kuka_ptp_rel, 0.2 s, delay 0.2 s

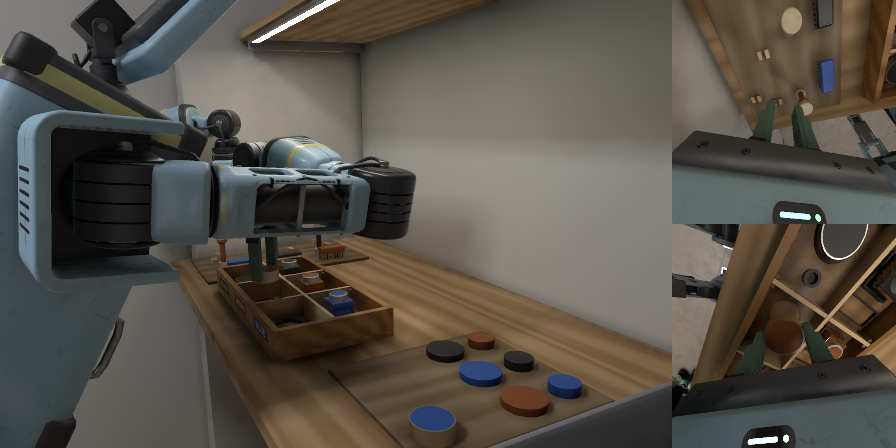R joints 114 14 -81 114 87 -99 -23, 382 0 85, 0 0 -100, 84 54 -1, 50. L joints 139 63 -99 105 -80 95 2, 491 354 154, 0 0 -100, -64 -77 0, 24. Torso joints 351. Base. Camera -84 -843 358, 59 78 -19, 79 -61 -4

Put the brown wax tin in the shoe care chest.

R: GRIP(40.2)
